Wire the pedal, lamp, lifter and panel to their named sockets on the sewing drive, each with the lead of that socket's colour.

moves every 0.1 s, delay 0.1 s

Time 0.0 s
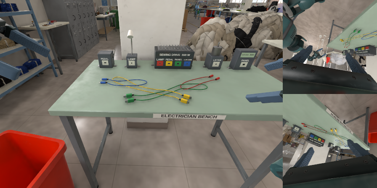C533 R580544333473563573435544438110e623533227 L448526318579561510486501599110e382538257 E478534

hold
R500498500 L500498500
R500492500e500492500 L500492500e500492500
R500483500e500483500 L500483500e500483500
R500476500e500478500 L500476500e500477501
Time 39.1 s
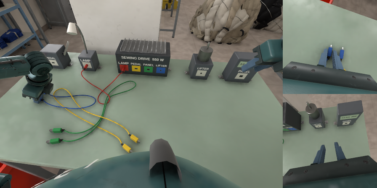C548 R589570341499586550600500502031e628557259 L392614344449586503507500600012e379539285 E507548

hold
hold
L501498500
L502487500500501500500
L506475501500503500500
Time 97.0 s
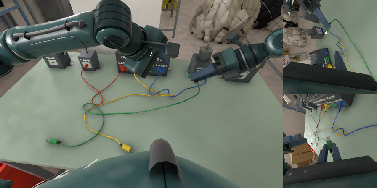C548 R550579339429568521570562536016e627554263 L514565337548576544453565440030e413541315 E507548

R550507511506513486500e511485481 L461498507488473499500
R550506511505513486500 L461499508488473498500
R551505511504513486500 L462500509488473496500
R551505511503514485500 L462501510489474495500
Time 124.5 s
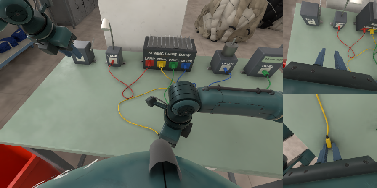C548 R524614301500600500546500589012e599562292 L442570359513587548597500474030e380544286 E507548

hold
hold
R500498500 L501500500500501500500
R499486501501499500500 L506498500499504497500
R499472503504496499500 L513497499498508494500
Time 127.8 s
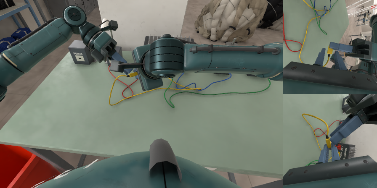C548 R498576344473571565472429565011e588540302 L493575340571560464527429435030e404560306 E507548

L504505496
L503503497
L502502499
hold
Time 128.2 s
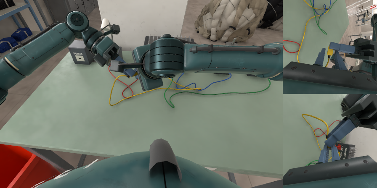C548 R498576344473571565472429565011e588540302 L494577339571560464527429435030e404561306 E507548

hold
hold
L500500500500500500470
hold
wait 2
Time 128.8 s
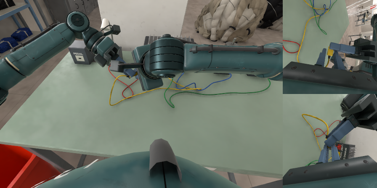C548 R498576344473571565472429565011e588540302 L494577339571560464527429435017e404561306 E507548

hold
hold
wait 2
R500500500500500500519
hold
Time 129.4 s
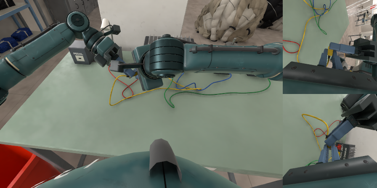C548 R498576344473571565472429565013e588540302 L494577339571560464527429435016e404561306 E507548

hold
hold
hold
hold
R503496496
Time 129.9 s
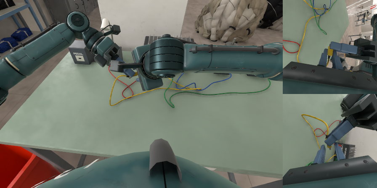C548 R498576344473571565472429565030e588540302 L494577339571560464527429435016e404561306 E507548

R507488489
R516479482499504501500 L494502504501498500500
R529474477496510502500 L484505510502496501500
R540477479492517503500 L475507517504493503500
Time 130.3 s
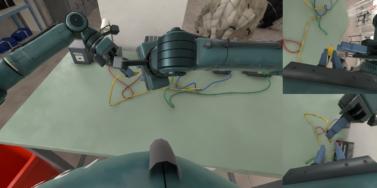C548 R505569337476572565478430568030e593536300 L491578341572561467529430435016e402561305 E507548

R546484485489523505500 L468507522507489504500e479491487
R548492492487526507500 L464507525510486505500
R549497496488528508500 L463506526510484506500
R550500499489528509500 L463505525509484507500
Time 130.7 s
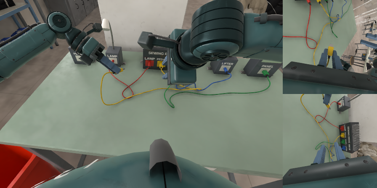C548 R524564332490581558511442581030e603534294 L477581351572569488546441434016e393558298 E507548

R549501501490527511500 L463504526509485508500
R548503503491527512500 L463503526509485508500
R547504504492527512500 L462503526508484509500
R547504504493527512500 L461503525508484509500
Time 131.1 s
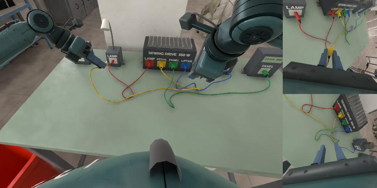C548 R545565333497587550551459575030e615537283 L461583362563577513567456440016e386555292 E507548

R547504505495528513500 L462503526507485509500
R546505506497528514500e523503469 L462503526507485510500
R546505508498527514500e523504467 L461503526506484510500
R546505508499527514500e519505468 L461502525505484511500e497491499
